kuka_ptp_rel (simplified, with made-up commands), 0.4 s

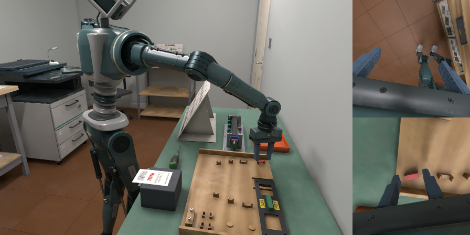R joints 79 79 -118 53 -66 59 86, 337 -681 45, 0 0 -100, -89 46 0, 42. L joints -31 114 31 121 107 -78 42, 369 329 269, 0 0 -100, 0 -100 0, 110. Torso joints 510. Base. Camera -455 -1134 532, 58 73 -35, 78 -62 -1

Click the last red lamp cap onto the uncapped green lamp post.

R: PTP_REL {A1 0.42, A2 -0.15, A3 -0.06, A4 0.38, A5 -0.75, A6 0.22, A7 0.84}
L: PTP_REL {A1 -0.66, A2 0.12, A3 -0.08, A4 -0.94, A5 0.06, A6 0.32, A7 -0.85}
SET_base({forward 4.5, left 3.7, turn_left -0.01})
